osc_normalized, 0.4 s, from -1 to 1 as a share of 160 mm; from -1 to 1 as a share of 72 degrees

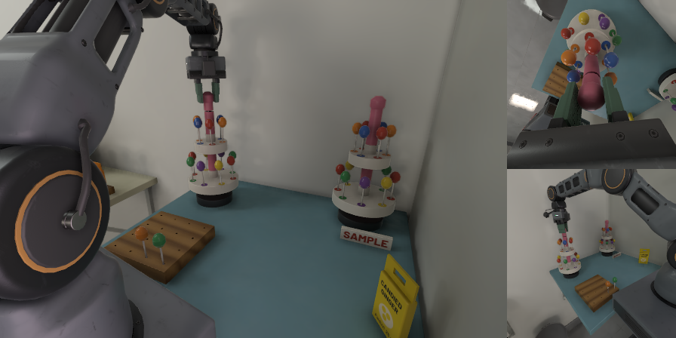R 567 246 312, 0 0 -100, 80 -59 0, 31. Base. Camera 20 -264 385, 78 52 -36, 55 -84 -1

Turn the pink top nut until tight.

[-0.001, 0.001, -0.004, -0.001, 0.001, 0.630, 0.01, 0.000, 0.000, 0.000]
